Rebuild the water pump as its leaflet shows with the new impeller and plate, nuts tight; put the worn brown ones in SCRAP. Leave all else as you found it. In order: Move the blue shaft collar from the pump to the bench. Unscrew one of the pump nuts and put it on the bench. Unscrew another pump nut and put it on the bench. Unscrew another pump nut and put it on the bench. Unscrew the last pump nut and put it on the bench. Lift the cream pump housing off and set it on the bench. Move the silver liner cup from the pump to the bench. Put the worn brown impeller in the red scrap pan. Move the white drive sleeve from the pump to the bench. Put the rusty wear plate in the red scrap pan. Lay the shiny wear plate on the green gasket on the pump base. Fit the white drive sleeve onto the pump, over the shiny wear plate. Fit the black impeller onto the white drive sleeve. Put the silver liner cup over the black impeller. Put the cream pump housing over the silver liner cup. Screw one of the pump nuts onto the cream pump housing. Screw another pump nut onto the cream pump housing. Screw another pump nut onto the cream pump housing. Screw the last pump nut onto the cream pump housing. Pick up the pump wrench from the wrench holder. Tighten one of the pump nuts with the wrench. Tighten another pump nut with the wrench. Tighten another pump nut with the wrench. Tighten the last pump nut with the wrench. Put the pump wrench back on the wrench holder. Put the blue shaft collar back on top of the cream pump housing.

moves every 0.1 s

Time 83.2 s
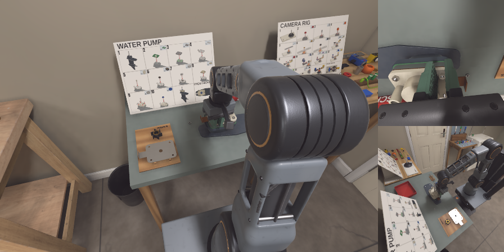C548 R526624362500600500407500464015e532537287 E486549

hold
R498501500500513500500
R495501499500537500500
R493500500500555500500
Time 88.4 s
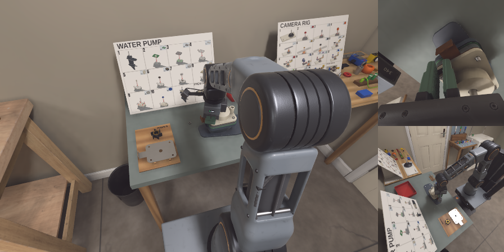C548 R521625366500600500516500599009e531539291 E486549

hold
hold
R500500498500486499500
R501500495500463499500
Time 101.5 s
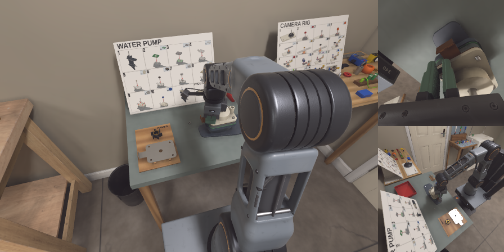C548 R521624366500600500509500600009e531538291 E486549

R501500493500445500500
R502500493500440500500
R504500494500439500500
R505500495500439500500
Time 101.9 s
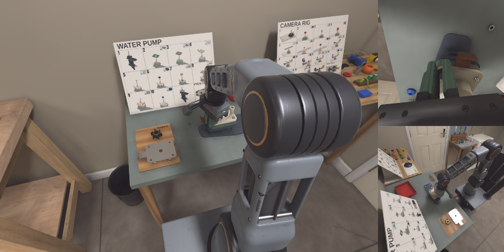C548 R522624363500600500433500574009e531538288 E486549

R506500496500439500500
R507500497500439499500
R507500499500442499500
R506500500500449499500
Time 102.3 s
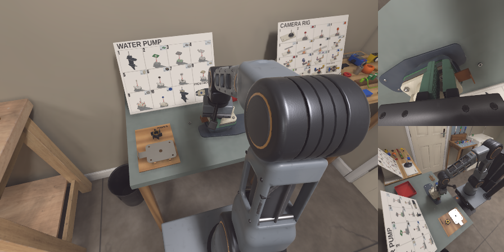C548 R525624362500600501400500497009e532537287 E486549

R505500500500464500510
R502500500500483500506
hold
hold
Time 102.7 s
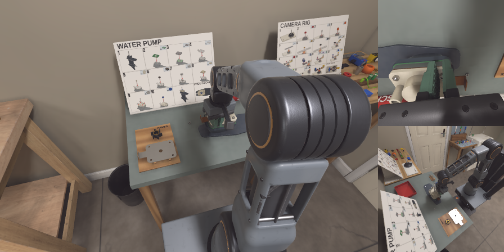C548 R526624362500600501407500464009e532537287 E486549

hold
hold
R499500500500513500500
R496500500499536500500
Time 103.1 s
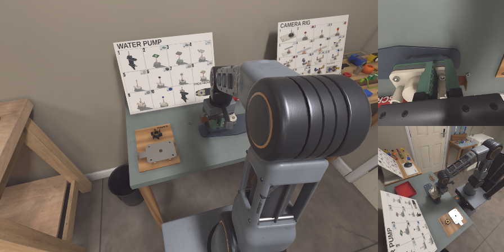C548 R526624362500600500404500471015e532537287 E486549

R493500500499554500500
R492500501500561500500
R493500502500562500500
R494500504500562500500
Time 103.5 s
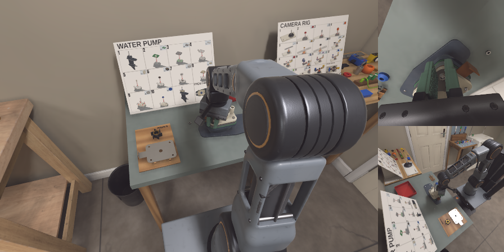C548 R523624363500600500414500551015e532538288 E486549

R495500506500561500500
R496499507500561500500
R498499507500558500500
R499500506500551500500
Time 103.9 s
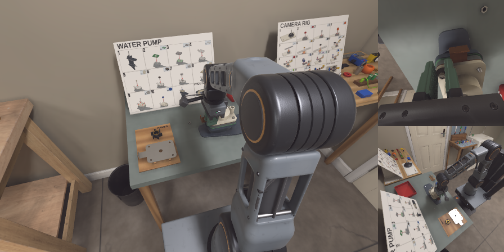C548 R521624365500600500483500599015e531538290 E486549

R500500504500536500485
R500500502500517500500
hold
hold
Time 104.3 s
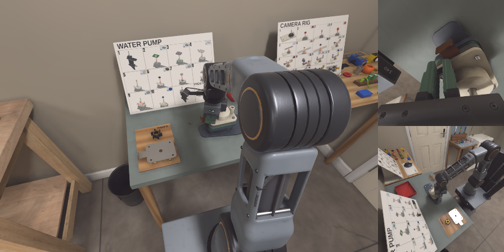C548 R521624366500600499516500599009e531539291 E486549

R500500500501500500500
hold
R500500498500487500500
R500500495500463500500
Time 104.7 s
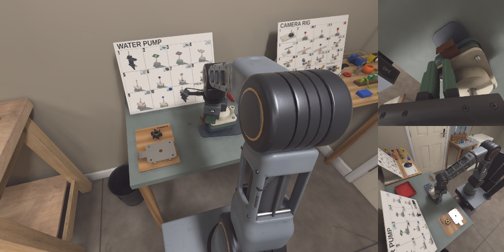C548 R521624366500600500510500600009e531538290 E486549

R501500493500445500500
R503500493500439500500
R504500494499439500500
R506500495499439500500
